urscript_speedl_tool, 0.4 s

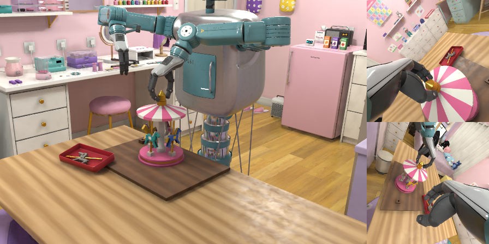R -224 300 1468, 0 100 0, 20 0 -98, 45, tips 15 17 124, 23 77 126, 7 77 125. L -65 344 1260, 1 100 1, 78 -1 63, 31, tips 15 -24 124, 24 -69 125, 6 -70 125. Base. Camera 587, 1 33 95, 100 -2 0

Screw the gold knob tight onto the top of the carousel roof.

speedl(in_tool([0.000, 0.000, 0.000, 0.00, 0.00, 0.00]), a=5) # right
rq_move(136) # right
set_thumb([0.000, 0.000, 0.000]) # right
set_index([0.000, 0.000, 0.000]) # right
set_middle([0.000, 0.000, 0.000]) # right
speedl(in_tool([0.000, -0.002, -0.002, 0.01, 0.00, -1.93]), a=5) # left
rq_move(195) # left
set_thumb([0.000, -0.011, 0.000]) # left
set_index([0.000, 0.010, 0.000]) # left
set_middle([0.000, 0.013, 0.000]) # left
set_base([0.000, 0.000, 0.000])
